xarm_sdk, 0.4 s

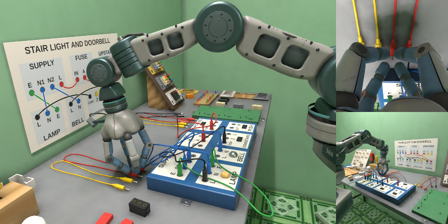R 650 -155 39, -17 10 -98, -97 -21 15, 21, tips 0 -20 157, 19 0 157, 0 20 158, -19 0 157. Base. Camera 651 449 396, -16 -93 -33, -98 18 -5
arm.set_servo_cartesian([650.0, -155.2, 38.9, 171.4, 7.9, -79.0])
arm.set_gripper_position(110)
arm.move_thumb(0.0, -19.9, 157.1)
arm.move_index(19.1, 0.0, 157.3)
arm.move_middle(0.0, 19.8, 157.6)
arm.move_ring(-19.1, 0.0, 157.3)
base.move(0.0, 0.0, 0.0)

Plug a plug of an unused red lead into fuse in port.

arm.set_servo_cartesian([649.8, -155.4, 24.8, 169.8, 9.9, -78.3])
arm.move_thumb(0.0, -20.1, 157.2)
arm.move_index(19.5, 0.0, 157.4)
arm.move_middle(0.0, 20.0, 157.2)
arm.move_ring(-19.4, 0.0, 157.4)
